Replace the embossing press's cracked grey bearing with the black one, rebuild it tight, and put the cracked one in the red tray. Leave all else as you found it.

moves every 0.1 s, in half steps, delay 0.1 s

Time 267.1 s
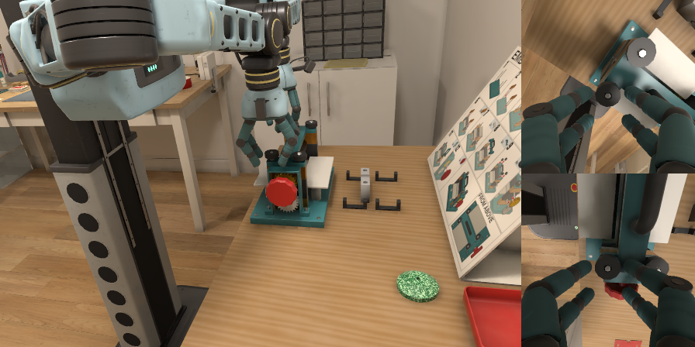C526 R496575421500600500600500499033t518475631i519524631m481524631r481476631e459505356 L504575465500600500551500414032t519524631i519476631m481476631r481524631e511521541

Rt500505500m500495500 Lt500495500i500505500m500504500r500496500
Rt500503499i500495498m500495498r500505499 Lt500499500i500501500m500501500r500499500
R496500501500518500500t500510496i500483493m500484494r500515494 L497498503500518500500t500494498i500511496m500510497r500490497
R489500501500560500500t500517493i500473488m500475488r500525489e498492499 L493498508500560500500t500486494i500523490m500522491r500478491
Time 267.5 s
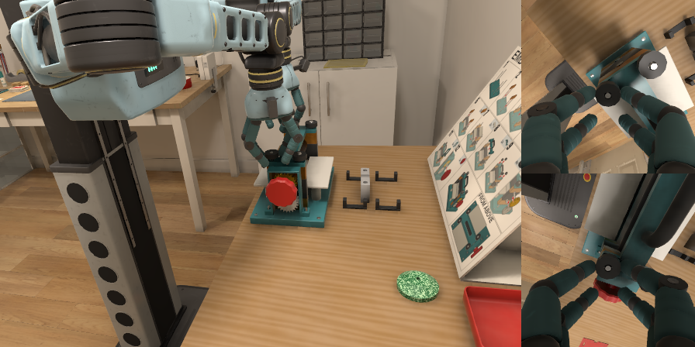C526 R497575421500600500599500513024t518480630i519520631m481516630r481483630e459505357 L504575464500600500562500422024t519520631i519479631m481480630r481520630e511521540

R482498503500600500500t500517493i500473487m500477489r500523489e496490499 L491498514500600500500t500480491i500532484m500530485r500470485
R477498505500632500500t500517494i500473488m500485493r500515493e496490499 L491498520501632498500t500482492i500529486m500521489r500479489
R478498510500648500500t500515495i500476490m500491496r500508496e499490502 L496498524501648498500t500483494i500527488m500511495r500489495
R479498514500656500500t500513496i500479492m500494498r500506498 L500496525500656500500t500486495i500524490m500508497r500492497
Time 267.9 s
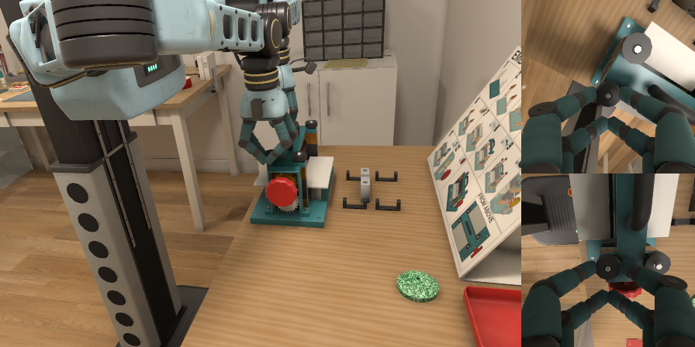C526 R494575422500600500588500452021t518481630i519518630m481505626r481494626e458503356 L503575467500600500505500400020t519518630i519481630m481494625r481505625e511521543

R481498519500658500500t501511497i500482493m500496499r500504499 L505496525500658500500t500487496i500521492m500505498r500495498
R486498523500660500500t501509498i500484495m500498500r500501500 L510498522500660500500t500489496i500518493m500503499r500497499
R490498524500660500500t500508498i500487496m500500501r500499501e515490518 L515498518500660500500t500491497i500515495m500501500r500500501
R496498524500660500500t500506498i500490497m500503501r500497501e518486523 L519498514500660500500t500492498i500512496m500498501r500502501
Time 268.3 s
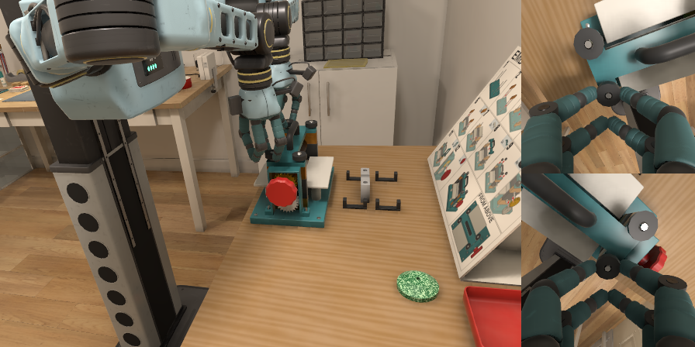C526 R492575425500600500520500402022t519481631i519519631m481506627r481493627e460502358 L504575470500600500426500433021t519519630i519481631m481494626r481507626e510520546

R503498524500660500500t500505499i500492498m500505502r500495502 L522498511500660500500t500494499i500510497m500497502r500503502
R507498523500660500500t500503499i500494498m500506502r500494502 L523498505500660500500i500509498m500496502r500504502
R510498520500656500500t500503499i500495498m500506502r500494502 L521498500500656500500t500495499i500507498m500495502r500505502e500492500
R513500517500646500500t500502500i500496499m500506502r500495502 L520498496500646500500t500496499i500505499m500494502r500506502e502492494
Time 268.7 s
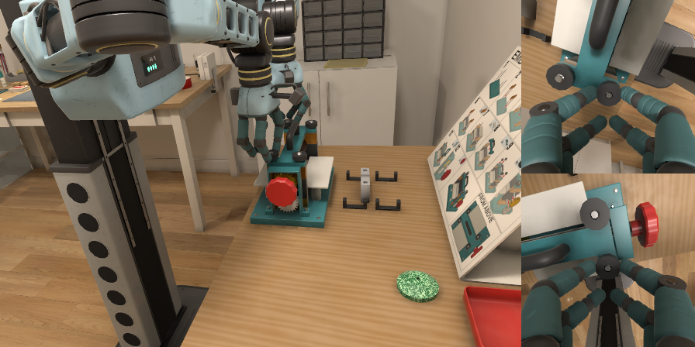C526 R493575428500600500437500422023t518480631i519519631m481512629r481487629e463500361 L508575471500600501401500514022t519520631i519481631m481490628r481510629e509519547

R513500512500616500500t500501499i500498499m500501500r500499500 L514498494498616499500t500498499i500503499m500498500r500501500e502494494
R506500506498572499500t500501500i500499500m500497499r500503499 L509498497498572499500t500499500i500500499m500503499r500497499e501496496
Rt500498500i500502500m500498499r500501499 Lt500502500i500498500m500502499r500498499
Rt500496500i500504500m500502499r500498499 Lt500504500i500496500m500499500r500502500
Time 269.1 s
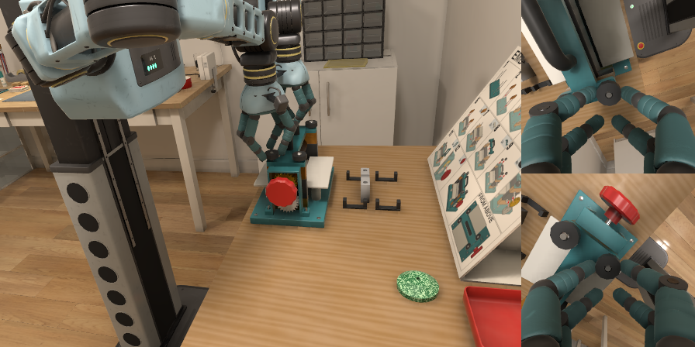C526 R494575430500600500407500462025t518479631i519521631m481512629r481487629e464500363 L510575470500600500420500560025t519521631i519480631m481489628r481511629e510518547

Rt500494500i500505500m500509501r500492501 Lt500506500i500494500m500491501r500509501
Rm500510502r500491502 Lt500505500i500496500m500489502r500511502
Rt500499500m500509502r500491502 Lt500501500m500489502r500510502
Rm500506501 Lr500507502
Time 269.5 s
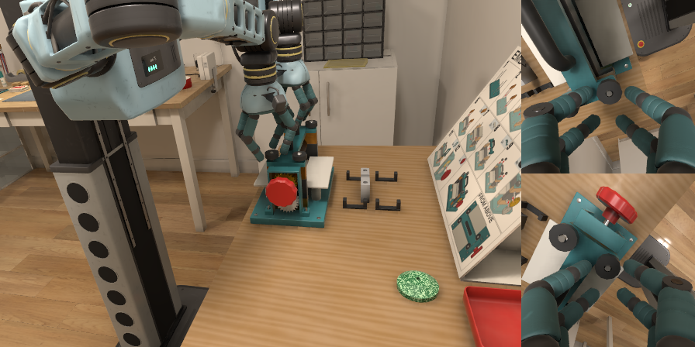C526 R494575430500600499407500463035t518474631i519525631m481521630r481479630e464500363 L510575471500600500421500561035t519526631i519475631m481480630r481520630e510518547

R498498499502494501500m500504501 L496500501500494500500m500495501r500505501
R492498498502462501500r500498500 L491500503500462500500
R487498494500422500500e492500491 L486500506500422500500
R485500489500384500500m500501500e490506486 L481498507500384500500
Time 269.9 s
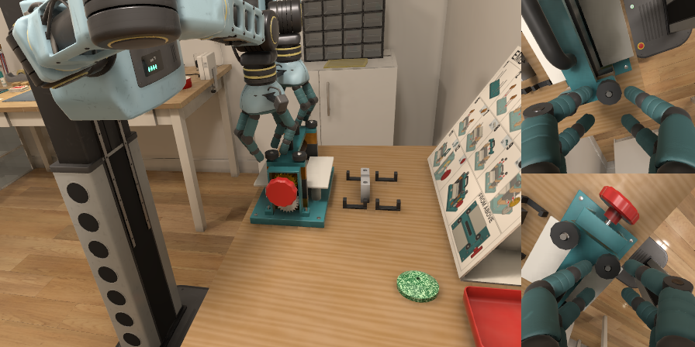C526 R494575429499600500414500449034t518475631i519525631m481524631r481476631e464500362 L510575471500600500412500547033t519525631i519475631m481476631r481524631e509519547

R484500484500360500500e487508483 L475498505500360500500
R487500481500348500500e483508480 L475500500500348500500
R490498478500342500500e483512480 L475500494502342501500
R495498475500340500500e483510482 L476500490500340500500
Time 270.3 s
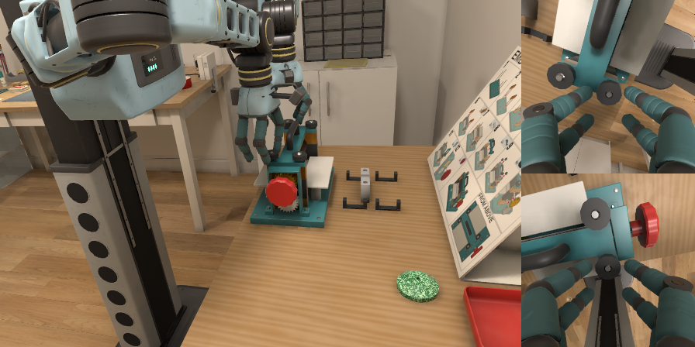C526 R492575427500600500477500403034t518475631i519526631m481525631r481475631e461501360 L506575471500600500405500470033t519525631i519475631m481475631r481525631e509519547

R500500475500340500500e483508482 L480500485500340500500
R505500477500340500500 L483500482500340500500
R511500480500340500500 L488498479500340500500
R516500484500340500500 L492498479500340500500
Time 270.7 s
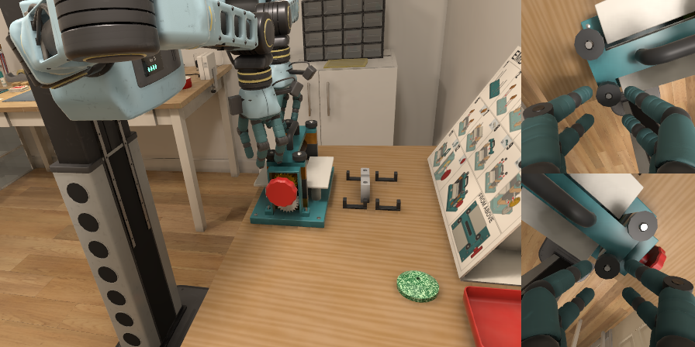C526 R493575423500600500560500420034t518475631i519526631m481525631r481475631e459503357 L503575468500600500463500407033t519525631i519475631m481475631r481525631e510520544

R519500487500342500500 L497500478500342500500
R520500492500350500500e502506501 L500500479500350500500e505502478
R518498497500366500500t500505500i500494499m500495500r500504500e505500504 L504500482500366500500t500495500i500505500m500504500r500495500
R511498499500406500500 L504498487500406500500
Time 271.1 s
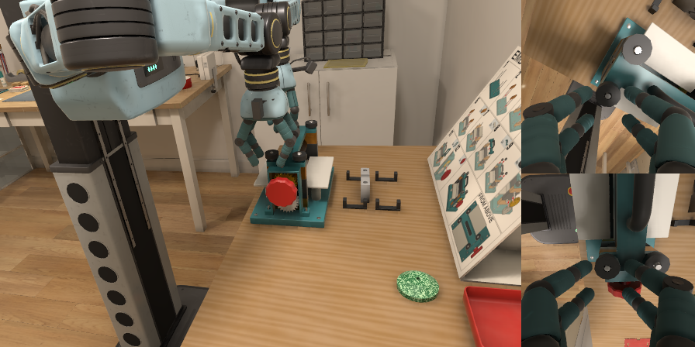C526 R496575421500600500600500491033t518476631i519525631m481524631r481476631e459504357 L504575465500600500544500410032t519524631i519476631m481476631r481524631e511521541

R506498500500446500500i500494500m500495500 L500500494500446500500t500495500i500505500m500504500r500495500
Rt500501500i500499500m500499500r500501500 Lt500499500i500502500m500501500r500498500
R497500501500500500500t500507498i500489497m500489497r500511497 L497500501500500500500t500493498i500511497m500510497r500490497
R491500501500538500500t500517493i500476489m500476489r500524490 L496498505500538500500t500487495i500519493m500519493r500481493
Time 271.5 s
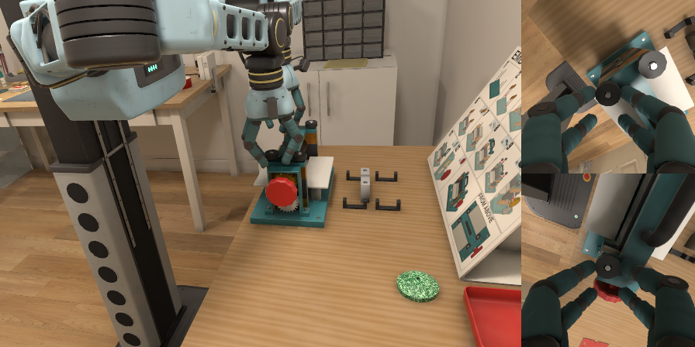C526 R497575421500600500599500514025t518480631i519520631m481519631r481480630e459504357 L504575464500600500563500422024t519520631i519480631m481480631r481519631e512521540

R485500501500580500500t500523489i500467482m500467482r500532483 L493498510500580500500t500490496i500515495m500514495r500486495
R480498504500618500500t500519492i500471486m500478488r500521489 L492498518500618500500t500489497i500516495m500509497r500491497
R479498508500642500500t501517494i500475489m500489495r500511495e498492499 L493498523498642499500t500491498i500515495m500501500r500499500
R479498512500652500500t501514496i500478492m500493498r500507498e501490503 L498498525498654499500t500492498i500513496m500499501r500501501
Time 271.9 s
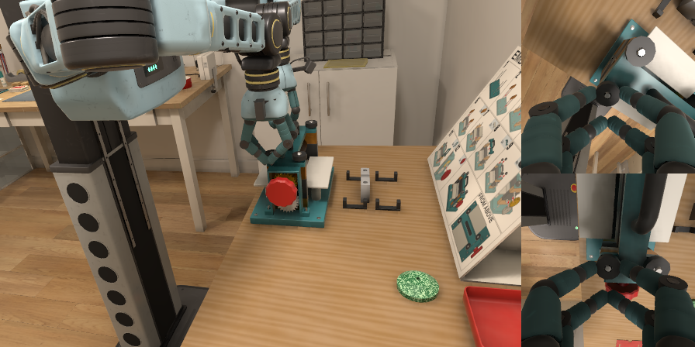C526 R494575421500600500592500462020t518482630i519518630m481505625r481494625e458504356 L503575466500600500515500401021t519519631i519481631m481493627r481506627e511521542

R480498517500658500500t500512497i500481493m500495499r500505499e506488508 L503498524498658499500t500493498i500511496m500498501r500502501
R485498520500660500500t500510497i500484495m500498500r500502500e509490511 L509498524500660500500t499494498i500509497m500496502r500504501
R488498524500660500500t500508498i500488496m500502501r500498501e512488514 L514498521500660500500t499496499i500507498m500495502r500505502
R495498523500660500500t500506498i500491497m500504501r500496501 L518498516500660500500i500505498m500494502r500506502
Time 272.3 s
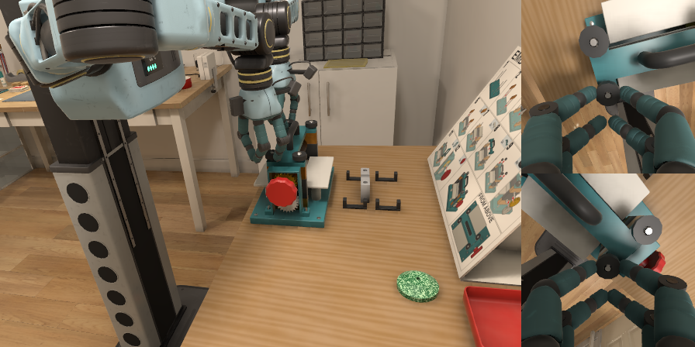C526 R492575424500600500530500405021t518481631i519519631m481506627r481493627e459502358 L504575470500600500434500425022t519519631i519481631m481489628r481510628e510520546

R498498525500660500500t500504499i500493498m500506502r500494502 L519498512500660500500t500497499i500504499m500494502r500506502
R505498523500660500500t500503499i500495498m500506502r500494502 L522498509500660500500i500503499
R510500522498660499500i500496499m500506502r500494502 L522498503498658499500t500497499i500502499m500496501r500504501
R513500519500652500500t501503499i500497499m500505501r500495501e519492521 L521500498498650499500t500495499i500504499m500501500r500501500e503492499
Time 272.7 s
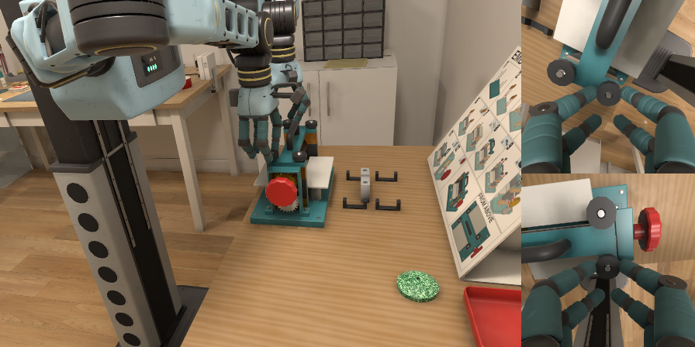C526 R492575428500600500446500416023t518481631i519519631m481512629r481487629e462501361 L507575471500600500400500503023t519520631i519481631m481484630r481515630e509519547

R514500515500636500500t500502500i500498500m500503501r500497501e515488519 L518500495498634499500r500498500
R510498509500594500500t500501500i500499500m500499500r500501500 L512500495501594498500t500499500i500502500m500501500r500499500
Rt500499500i500501500 Lt500501500i500499500m500499500r500501500
Rt500496500i500503500m500500499r500500499 Lt500504500i500496500m500496500r500504500
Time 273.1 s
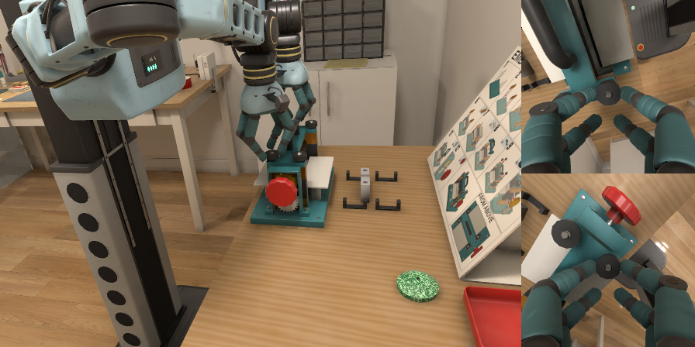C526 R494575430500600500408500461024t518480631i519520631m481514630r481485630e464499363 L510575470500600500419500559023t519520631i519481631m481485630r481515630e510518547

R498500499500500500500t500494500i500505500m500504500r500496500 L497498501500500500500t500506500i500494500m500494500r500506500
R492500498500464500500i500505500m500509501r500492501 L492498504500464500500i500496500
R487500494500422500500t500498500i500503500m500509502r500492502 L486498506500422500500t500502500i500497500m500495501r500506501
R483498488500382500500m500508501r500493501 L482500505500384500500m500496501r500505501
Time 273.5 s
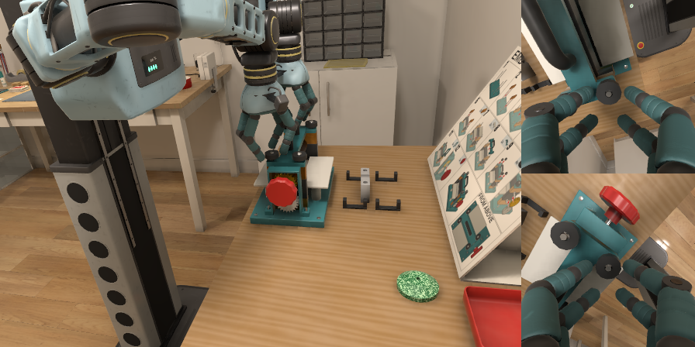C526 R494575430499600500414499449034t518475631i519525631m481520630r481480630e464500363 L510575471500600500412500547033t519526631i519476631m481479630r481520630e509519547

R482498484500358500500m500505501 L476500503500360500500m500496501
R486498479500348500500e483510480 L475500500500348500500
R491500476500342500500e481506479 L474500496500342500500r500502500
R495500475500342500500e483506482 L476498490500340500500
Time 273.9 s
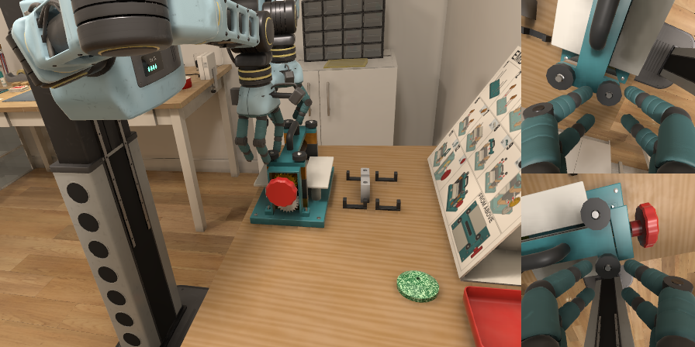C526 R492575427500600500477499403034t518475631i519525631m481524631r481476631e461501359 L506575471500600500405500470034t519525631i519475631m481476631r481524631e509520547

R501500477502340501500m500501500e484508484 L479498487500340500500m500499500
R505500478502340501500e487510488 L483498482500340500500
R511500480502340501500e489510488 L488500479500340500500
R514500483500340500500e494510492 L493500477500340500500
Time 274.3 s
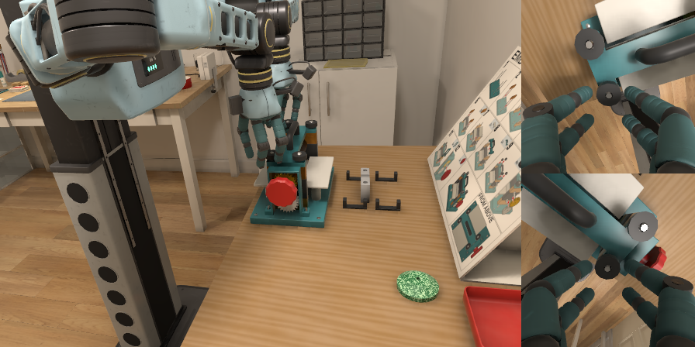C526 R493575423499600500560500420034t518475631i519525631m481525631r481475631e459503357 L503575468500600500462500407034t519525631i519475631m481475631r481525631e510521544

R519498487500342500500e501512498 L497500478500340500500
R520498492500350500500e504508501 L500500479500350500500e507500477
R518500495500366500500t500505500i500494500m500495500r500504501e507508504 L504500482500366500500t500494500i500505500m500505500r500496500
R511500499500404500500 L504498487500406500500
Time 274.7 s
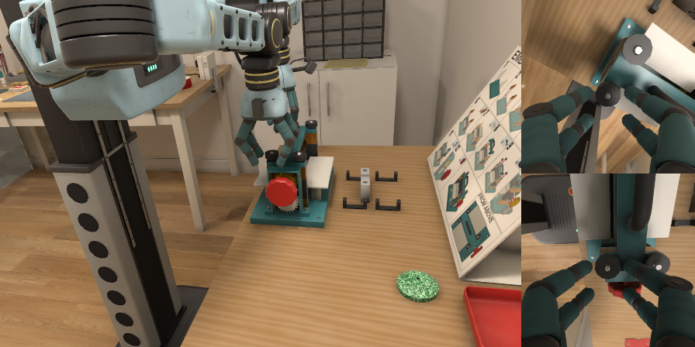C526 R496575421499600500600501491033t518476631i519525631m481525631r481476631e459504357 L504575465500600500544500410032t519524631i519476631m481476631r481525631e511521541

Rt500505500m500495500r500504500 L500498494500446500500t500494500i500505500r500496500
Rt500503499i500495499m500496499r500505499 Lt500499500i500501500m500501500r500498500
R497498501501500498500t500511496i500482493m500484494r500517494 L497500501500500500500t500494498i500509497m500508498r500493498
R493498502501538498500t500518493i500471487m500474488r500527488 L496500505500538500500t500488495i500518493m500516494r500484494
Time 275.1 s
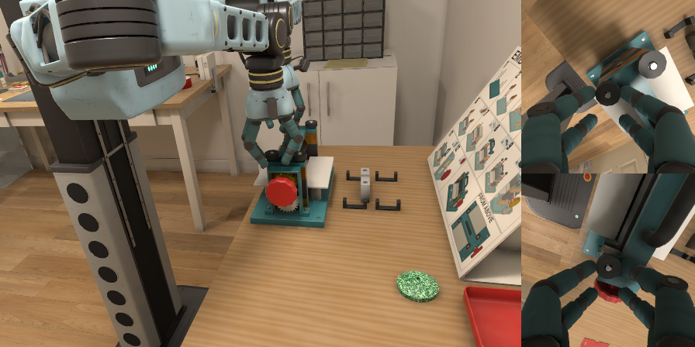C526 R497575421499600500599501514024t518481631i519520631m481517630r481483630e459504357 L504575464500600500563500422024t519520631i519479631m481480631r481520631e512521540

R487498502500580500500t500517493i500472487 L492500512500580500500t500491497i500513496m500512496r500489497
R480498504500618500500i500474489m500487494r500513494e496494499 L492498518500618500500t500491497i500513496r500492498
R479498508500640500500t501513496i500480492m500496499r500504499e497490501 L493498523500642500500t500492498r500499500
R479498512500652500500t501510498i500484495m500499501r500500501e501488504 L498498525500654500500m500500501
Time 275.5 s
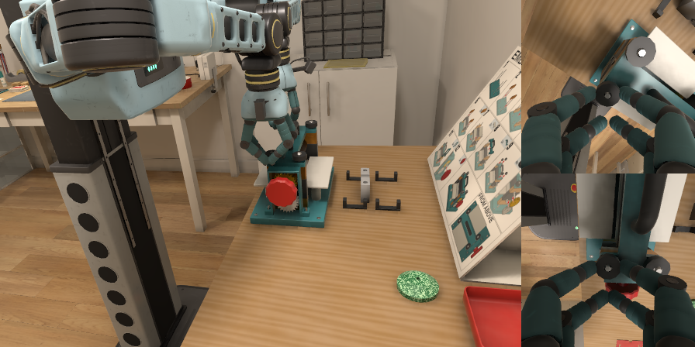C526 R494575421500600500593500462021t518482630i519519631m481506626r481494626e458504356 L503575466500600500515500401022t519518631i519480631m481492627r481509627e511521542

R480498517500658500500t501508498i500487496m500502502r500498501 L503498524498658499500t500493498i500511497m500499501r500502501
R485498520500660500500t500506499i500490497m500504502r500496502 L507498523498660499500t499494498i500510497m500497501r500503501
R488498524500660500500t500505499i500492498m500506502r500494502 L512498521500660500500t499495498i500508498m500496501r500504501
R494498525500660500500t500504499i500494498m500506502r500493502e517492518 L517498518500660500500t500496499i500506499m500494502r500505502
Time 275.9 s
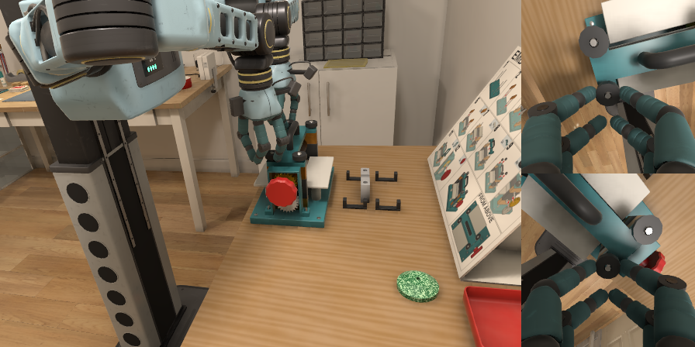C526 R492575424500600500531500405023t519480631i519519631m481510628r481491628e459502358 L504575470500600500434500425023t519519631i519480631m481490628r481511628e510520546

R498498525500660500500t500504499i500495499m500506502r500494502e520490523 L521498513500660500500t500496499i500505499m500495502r500505502
R505500525498662499500t500503499i500496499m500505502r500495502e520488521 L522498509500660500500t500494499i500507498m500499501r500502501
R510500522498660499500m500504501r500496501e520488523 L522498503498658499500i500508498m500501500r500499500
R513500517500652500500i500496499e517490520 L521500498500650500500i500507498
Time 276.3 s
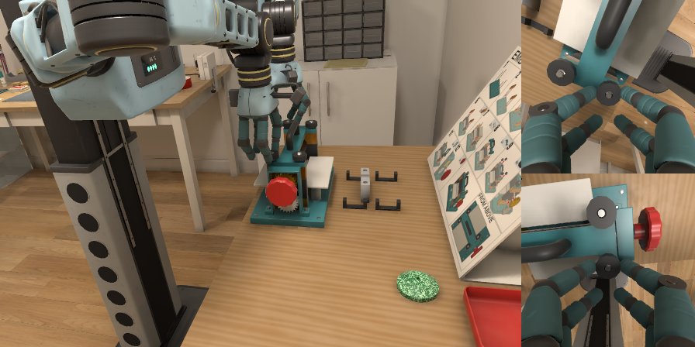C526 R492575428500600500446500416024t518480631i519520632m481515630r481485630e462501361 L507575471500600500400500503023t519520631i519480631m481486629r481515630e509519547

R515498513500634500500t500502499i500497499e513490517 L518500495500634500500t500495499i500505499r500499500
R510498507500594500500t500501500i500499500m500499500r500501500 L512498495500594500500t500499499i500502499m500499500r500501500
Rt500499500i500501500m500499500r500501500 Lt500501500i500499500m500498500r500502500
Rt500497500i500503500m500502500r500498500 Lt500503500i500497500m500496501r500505501
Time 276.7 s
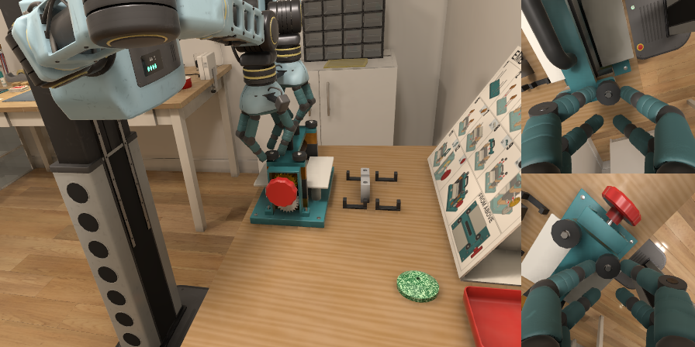C526 R494575430500600500408499461026t518479631i519521632m481516630r481484630e464499363 L510575470500600500419499559025t519521631i519480631m481486629r481514629e510519547

Rt500495500i500505500m500505500r500495500 Lt500505500i500495500m500494500r500506500
Rt500495499i500505499m500508500r500493500 Lt500505500i500495500m500491501r500508501
Rt500497500i500503500m500507501r500493501 Li500497500m500492501r500507501
R497500501 Lt500501500m500494501
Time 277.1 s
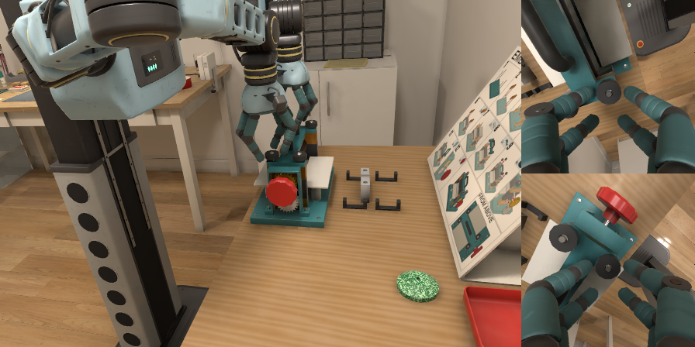C526 R495575430500600500407499463035t518474631i519526632m481522630r481478630e464499363 L510575471500600500421500561034t519526632i519475631m481479630r481521630e510519547

Rt500501501i500499500 Lr500503501
R494500498500480500500t500501500 L495500503500480500500
R489498494500442500500m500501500 L490500505500442500500
R486498491500402500500 L484500505501402498500m500499500r500501500
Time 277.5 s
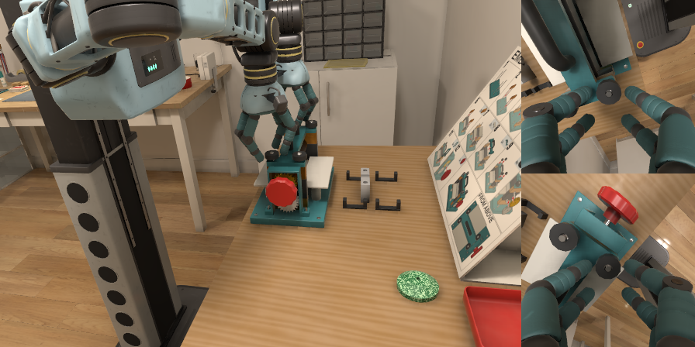C526 R494575430499600500411499454034t518475631i519525632m481524631r481476631e464500363 L510575471500600500415499553035t519526632i519475631m481476631r481524631e509519547

R483498486500370500500 L477500505501370498500e499500504
R485500482500352500500 L474498502500352500500e499500502
R488500479502344501500 L475498498500344500500e501500496
R493500477502342501500 L475500492500342500500e504502489
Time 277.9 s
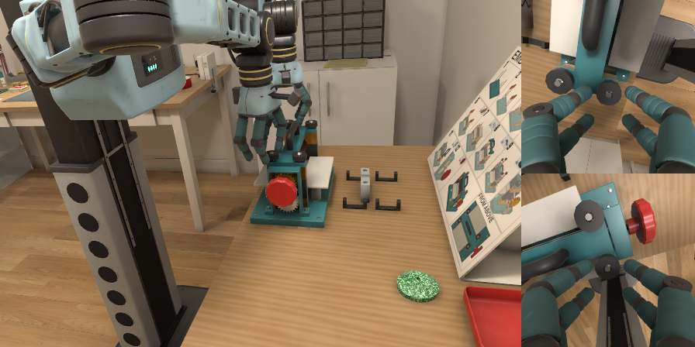C526 R492575427500600500466499406034t518475631i519525632m481525631r481475631e462501360 L506575471500600500402500480035t519526632i519475631m481475631r481525631e509519547

R497500476502340501500 L476500488500342500500
R503500478500340500500e486506485 L480500483500340500500
R509500480500340500500e489504488 L485500481500340500500
R512498481500340500500e494504494 L490498478500340500500
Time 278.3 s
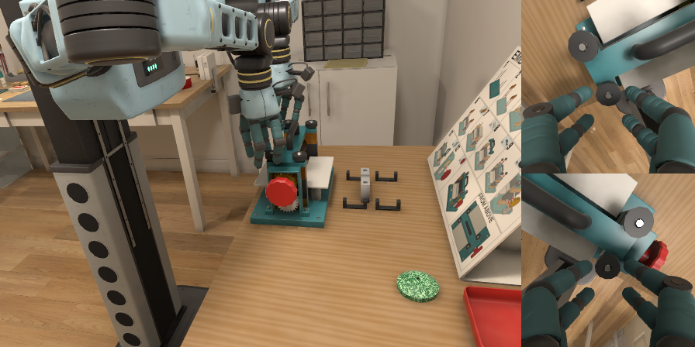C526 R492575423499600500551500414034t518475631i519525632m481525631r481475631e459503357 L503575469500600500453500412035t519526632i519475631m481475631r481525631e510520545

R518498485500340500500e496504494 L495498477500340500500
R518500489500346500500 L499498477500344500500
R519500493500354500500 L502500480500354500500
R515500499500384500500t500505500i500494500m500495500r500505500 L505500485500384500500t500494499i500505500m500504500r500495500
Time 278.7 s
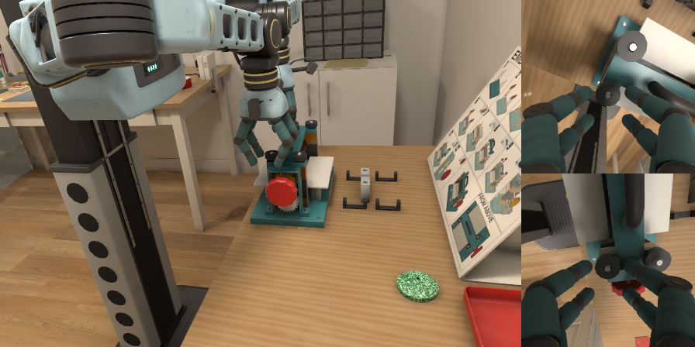C526 R495575421499600500598501483034t518475631i519525632m481525631r481475631e459504357 L503575465500600500536500407035t519526632i519475631m481475631r481525631e511521541

R508498501500426500500 L502500492500428500500
R504498501t500505500m500495500r500505500 Lt500494500i500505500r500495500
Rt500503499i500494498m500495499r500506499 L498498499501488498500i500504500m500504500r500496500
R496500501500518500500t500509497i500484494m500486495r500515495 L497498503501518498500t500493498i500512496m500510497r500489497
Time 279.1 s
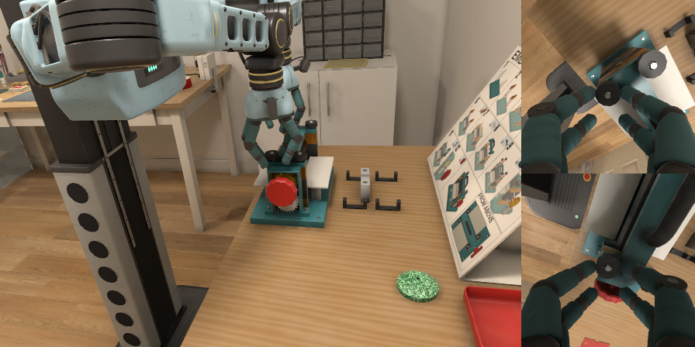C526 R497575421499600499599501515025t518480631i519520632m481520631r481481631e459505357 L504575464500600500563500422025t519520631i519479631m481479631r481520631e512522540

R489500501500560500500t500514494i500476490m500479491r500521491 L493500508500558500500t500484494i500524490m500523491r500477490
R482498503501600498500t500512495i500480492m500483493r500516493e493490496 L493500515500600500500t500481491i500529485m500526487r500474486
R477498505501632498500t500512496i500482493m500492497r500508497 L493498521500630500500t500486494i500522490m500514493r500486493
R478498510500648500500t500509498i500485495m500499500r500501500 L496498524500648500500t499489496i500519493m500504499r500496499
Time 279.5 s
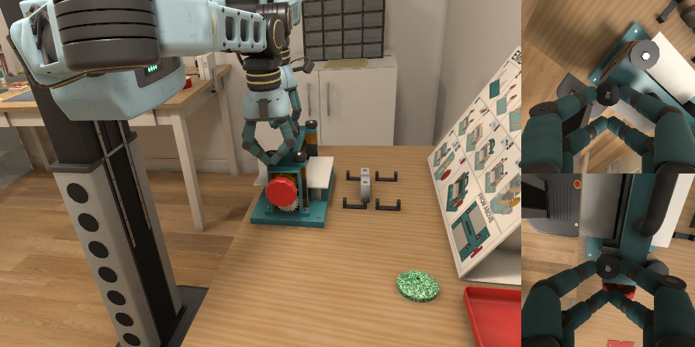C526 R495576421500600500596500472021t518482630i519518631m481507626r481494626e458504356 L503575466500600500525500403020t519518630i519482631m481494626r481505625e511521542

R479498514500656500500t500507498i500487496m500501501r500499501 L500498525500656500500t499491498i500514495m500500501r500500501
R483498520500658500500t501506499i500489497m500503502r500497502e510492509 L505498525500660500500t500493498i500512496m500498502r500502502e495488522
R486498523500660500500t501505499i500492498m500505502r500495502e512488514 L510498522500660500500t500494499i500510498m500496502r500504502
R490498524500660500500t501504499i500494498m500506502r500494502e515488518 L515498519500660500500t500495499i500507498m500495502r500505502
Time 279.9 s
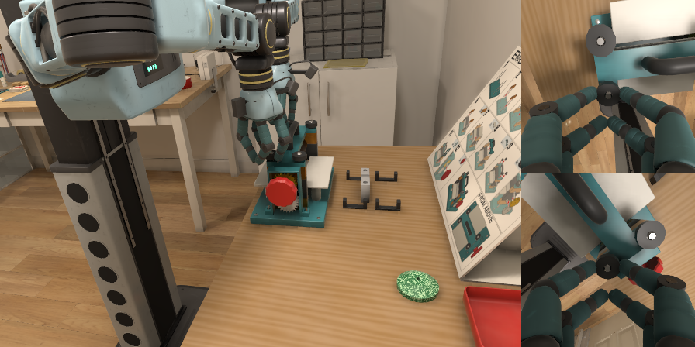C526 R492575424500600500541500409022t518481631i519519631m481509628r481492628e459503357 L504575469500600500442500418021t519519631i519481631m481491628r481507627e510520545

R496498526500660500500t500503500i500495499m500506502r500494502e517490518 L519498514500660500500t500496499i500506499m500494502r500506502
R503498524500660500500t500502500i500496499m500505502r500495502e519490521 L522498511500660500500t500497499i500505499m500494502r500506502
R507498523500660500500i500496499m500504501r500496501e520492523 L523500505500660500500i500504499
R510500520500656500500i500496499m500503501r500497501e517488520 L523500501500654500500i500503499m500496501r500504501
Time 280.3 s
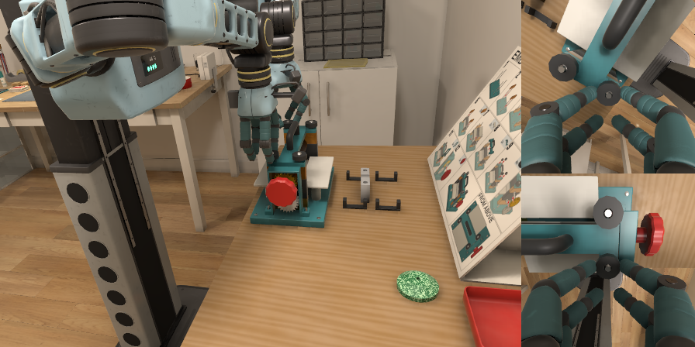C526 R492575428500600500456500410023t518480631i519519632m481515630r481486630e462501360 L507575471500600500400500492022t519520631i519481631m481485630r481513629e509519547

R513500517500646500500t500502499i500497499r500497500 L520500496500646500500t500497499
R513500512500616500500t500501499i500498499r500499500 L514498494500616500500t500498500i500501500m500499500r500501500
R506498506500572500500t500499500i500499500m500499500r500501500 L508498496500572500500t499500500i500501500m500502500r500498500
Rt500498500i500502500m500501500r500499500 Lt500502500i500498500m500499500r500501500
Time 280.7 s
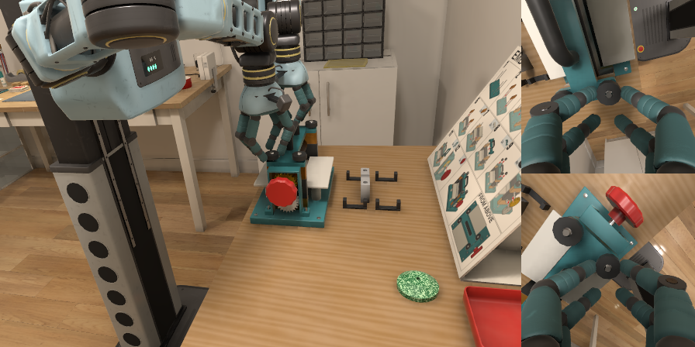C526 R494575430500600500409500459024t518480631i519520632m481517630r481484630e464500363 L510575471500600500418500557023t519520631i519481631m481484630r481515630e510518547

R499498502500512500500t500495501i500504500m500503500r500497500 Lt500504500i500496500m500497500r500503500
R494500498500482500500t500494500i500506499m500507500r500493500 L495500503500482500500t500506499i500493499m500493500r500508500
R491500495500442500500t500496500r500493501 L490500505500444500500t500503500i500495500m500493501r500508501
R486500491500400500500i500502500m500506501r500494501 L486500506500402500500m500494501r500507501
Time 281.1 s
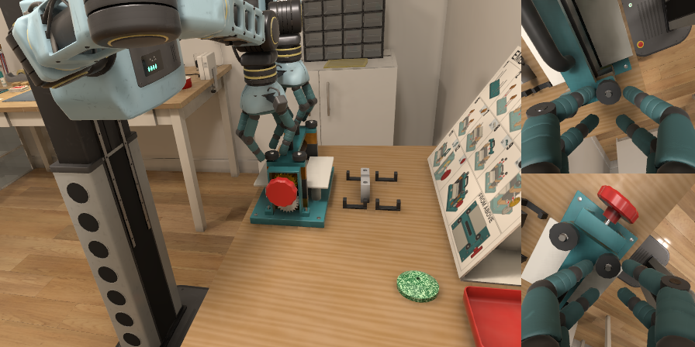C526 R494575430499600500411500454034t518475631i519525631m481521630r481479630e464500363 L510575471500600500415500553034t519525631i519476631m481479630r481520630e510519547

R483498486500370500500 L479498506500370500500
R485498482500352500500e485506482 L474498502500352500500
R488500479500344500500m500501500e483506482 L473498498500344500500r500502500e499500497
R493500477500342500500r500499500e483506482 L475500492500340500500m500499500
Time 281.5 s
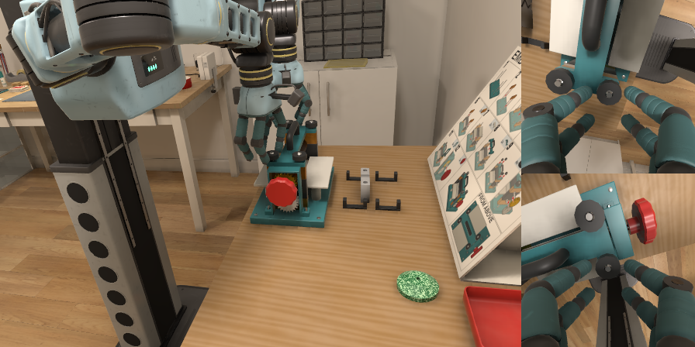C526 R492575427499600500467500406035t518474631i519525631m481524631r481476631e462501360 L507575471500600500402500480034t519525631i519475631m481476631r481524631e509520547

R497500476500340500500e485512482 L476500488500340500500
R504500476500340500500e485510482 L480500483500340500500
R507500477500340500500e488510486 L485500481500340500500
R512500481502340501500e492510491 L490500478500340500500
